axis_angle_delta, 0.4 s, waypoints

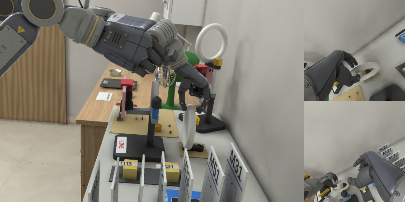R 633 -71 326, 36 78 -50, 91 -42 0, 23, tips 15 20 125, 15 73 126, 7 44 74, -10 40 66, -21 39 59. L 724 142 146, 0 0 -100, -98 -20 0, 29, tips 15 -26 124, 24 -70 125, 6 -70 125, -10 -41 66, -22 -39 59. Camera 734 -658 453, -15 92 -35, 98 20 9

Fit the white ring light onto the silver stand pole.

right position: 0.0 0.0 0.0; thumb: 0.0 0.0 0.0; index: 0.0 0.0 0.0; middle: 0.0 0.0 0.0; ring: 0.0 0.0 0.0; little: 0.0 0.0 0.1
left position: 0.0 0.0 0.0; gripper: 1.8; thumb: 0.0 -0.5 0.0; index: 0.0 0.7 0.0; middle: 0.0 0.7 0.0; ring: 0.0 0.0 0.0; little: 0.0 0.0 0.0
